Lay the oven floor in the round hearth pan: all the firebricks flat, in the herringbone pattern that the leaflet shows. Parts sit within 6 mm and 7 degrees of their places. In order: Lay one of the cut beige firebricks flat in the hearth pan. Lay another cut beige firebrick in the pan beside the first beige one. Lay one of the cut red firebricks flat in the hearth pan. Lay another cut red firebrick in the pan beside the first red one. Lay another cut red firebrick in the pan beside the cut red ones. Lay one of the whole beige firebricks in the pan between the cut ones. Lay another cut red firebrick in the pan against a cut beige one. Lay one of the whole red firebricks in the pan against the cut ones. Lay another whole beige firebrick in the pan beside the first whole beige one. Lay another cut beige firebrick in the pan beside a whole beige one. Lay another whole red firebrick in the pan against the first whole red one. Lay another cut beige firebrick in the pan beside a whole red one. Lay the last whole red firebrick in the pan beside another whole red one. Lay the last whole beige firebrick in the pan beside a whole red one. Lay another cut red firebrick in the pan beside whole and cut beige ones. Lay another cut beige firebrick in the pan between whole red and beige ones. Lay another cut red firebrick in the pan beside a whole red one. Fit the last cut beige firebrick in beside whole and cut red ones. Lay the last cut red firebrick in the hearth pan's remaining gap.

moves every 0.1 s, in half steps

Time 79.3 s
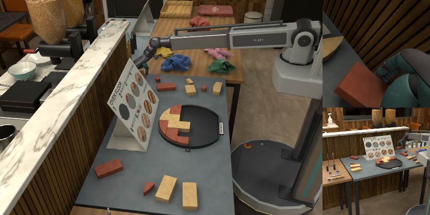C536 R463718632500600500402500482049t515515622i523579623m506579623r492529570l484530560e513665635

R575474448500514500500r500499496
R590490437500516500500r500500496l500501498
R592496433500516500500
R592498435498516498500r500500497
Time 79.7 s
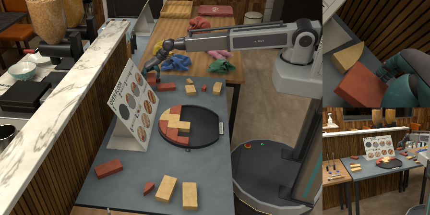C536 R482717619499600501400500494049t515515622i523579623m506579623r492529566l483531557e532662621

R590498435498516498500
R590498435500516498500r500500497
R590500435500516500500
R585506438500516500500
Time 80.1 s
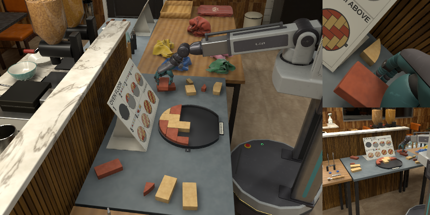C536 R499716606499600500400499505049t515515622i523579623m506579623r492528565l483531557e552661605

R581512444498514498500
R562516455498510498500
R542516470500508498500
R521510485t500524494
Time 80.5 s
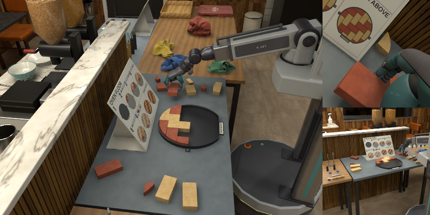C536 R514720596500600500401500514049t515514622i523579623m506579623r492528565l483531556e566663595

R506502496
hold
hold
hold
hold
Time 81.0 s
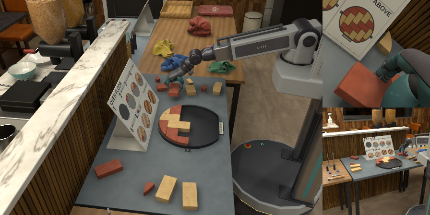C536 R514720596500600500401500514049t514515622i523579623m506579623r492528565l483531556e566664594

B497504500
B491510500
B484518500
B478525500
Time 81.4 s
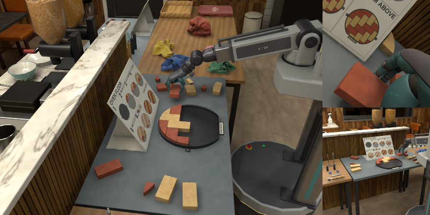C536 R516720591500600500401500514049t514515622i523579623m506579623r492528565l483531556e568664589

B473531500
B470535500
B467538500
B466539499
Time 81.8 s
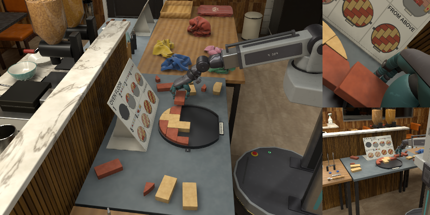C536 R523720573500600500401500514049t514515622i523579623m506579623r492528565l483531556e575664571

B466539499
B467537500
B470534500
B475530500
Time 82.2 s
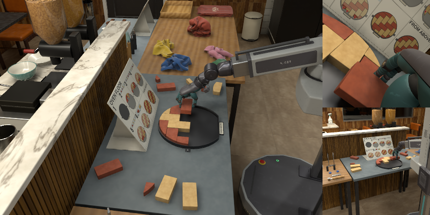C536 R530720553500600500401500514049t514515622i523579623m506579623r492528565l483531556e582664551

B480524500
B486516500
B492508500
hold
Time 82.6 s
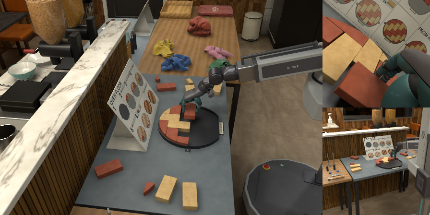C536 R534720544500600501401500514049t514515622i523579623m506579623r492528565l483531556e586664542

hold
hold
hold
hold
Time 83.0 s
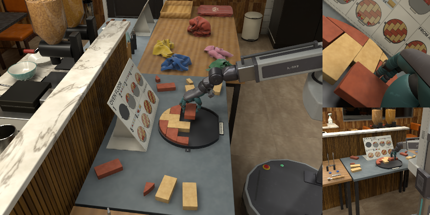C536 R534720544500600500401500514049t514515622i523579623m506579623r492528565l483531556e586664542

hold
hold
R498502500500498500500
R496508500500496500500
R496510500
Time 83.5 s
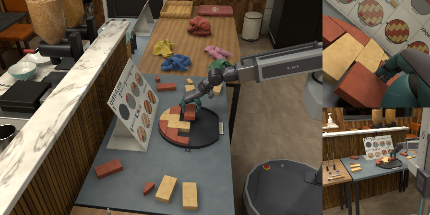C536 R533722543500600500401500512049t514515622i523579623m506579623r492528565l483531556e585664542

R498510502
R500514502
R502516502
R500516502
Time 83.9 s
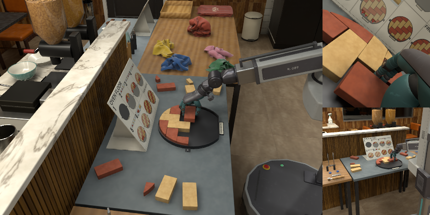C536 R533725543500600500401500512049t514515622i523579623m506579623r492528565l483531556e585667542

R500516502
R500516502
R500516502
R500512500
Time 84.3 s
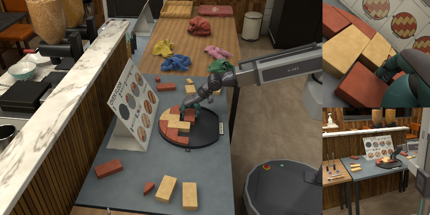C536 R533729543500600500401500512049t514515622i523579623m506579623r492528565l483531556e585670542

R500508498t500518497i500493500m500489498
Rt500506499i500498500m500496499r500500499
Rt501500500i500501500m500501500r499500500l500500501
Rt501499500r499500500l500500499
Rt500499500r500500499l501500500
Rt500499500i500501500m500501500r501500499l501500500
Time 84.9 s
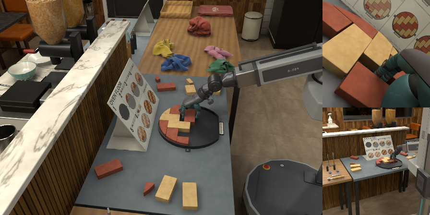C536 R533729543500600500401500512053t514513622i523581623m506581623r492528565l483531556e585671542

R498500502t500497500i500503500m500503500l500500501
Rt500496500
hold
R500500502t501499500r499500503l500499504
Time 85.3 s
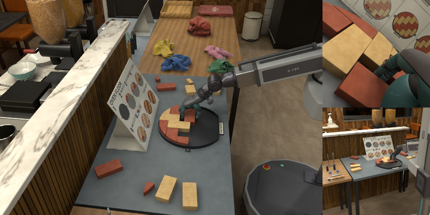C536 R533729543500600500401500512060t514509622i523584623m506584623r493528565l483531557e585671542

R500498502500500502500t501500500i500501500m500502500r499501506l500500505
R504492502501500516500l500501509
R508484502502500530500i501501500l500501506
R508484502504500536500r500501503
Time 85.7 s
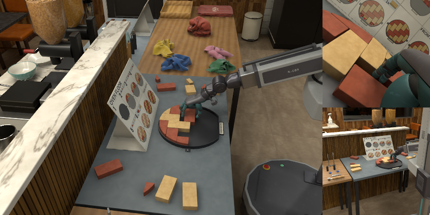C536 R533728543489599501401489512061t515509622i523585623m506585623r492529572l482531564e590672541

R502488502504500534500r500501503l500500502
R492492502503500522500r500501503l500501502
R482498503r500501503l500501502
R478500505r500501503l500501502
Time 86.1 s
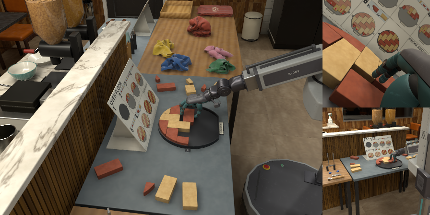C536 R531726543473596504405472512061t515509622i524585623m506585623r492531576l482532566e595675540

R478500505l500500505
R482500505r500500502l500500504
R486500503l500500502
Rt500501500l500500501
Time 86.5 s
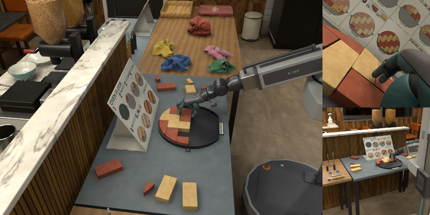C536 R528726544473596504405473512062t515509622i524585623m506585623r492531578l482532570e591676541

hold
Rt500502500
hold
Rt500502499
R502498502
R504492502500500498500
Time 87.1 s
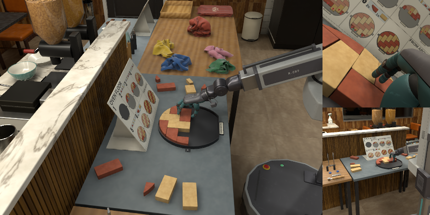C536 R528725543473596504405473512060t515510621i524585623m506585623r492531579l482532570e591676541

R502480502499500490500
R498468496497500480500t500497501i500503500m501503500
R494462468495500476500
R493466438495500476500
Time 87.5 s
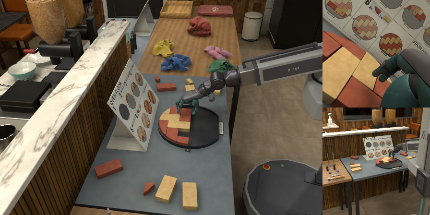C536 R528720541484599502402484512064t515508622i524587623m506588623r492531579l482532570e587667539

R491478409497498474500
R490492391497498476500
R492500383497498486500
R494500384498496494500
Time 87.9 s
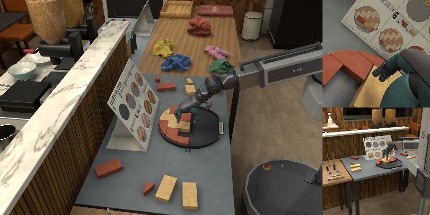C536 R527717518500600500401500512066t515508622i524588623m507588623r492531579l482532570e579661522

R494500384
R494500384
R494500384498498500500
R494500384
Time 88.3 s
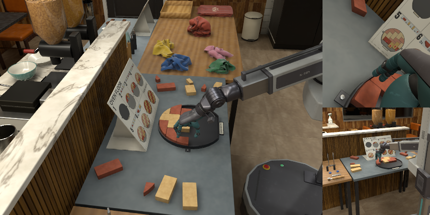C536 R526717490500600501400500510066t515508622i524588623m507588623r492531579l482532570e577661501

R494500384498498500500
R494500384498496500500
R494500384
R494500386
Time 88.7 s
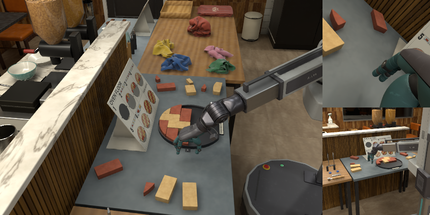C536 R525717464500600501400500508066t515508622i524588623m507588623r492531579l482532570e575662479

R494498384498498500500
R494498384498496500500
R494500384
R494500386
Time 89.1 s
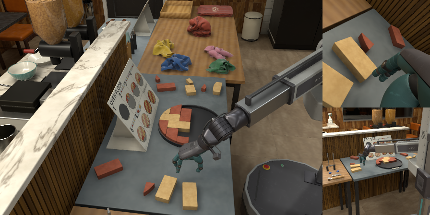C536 R524717438500600500400500507066t515508622i524588623m507588623r492531579l482532570e572662458

R496504388498498500500
R495510396
R496516418500498500500
R497516444
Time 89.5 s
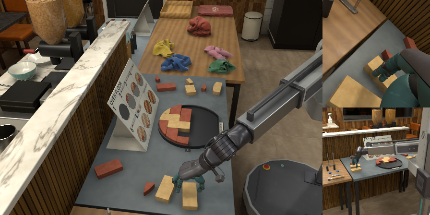C536 R523720418501600501400500506066t515508622i524588623m507588623r492531579l482532570e570664438

R497510472498498500500
hold
hold
hold
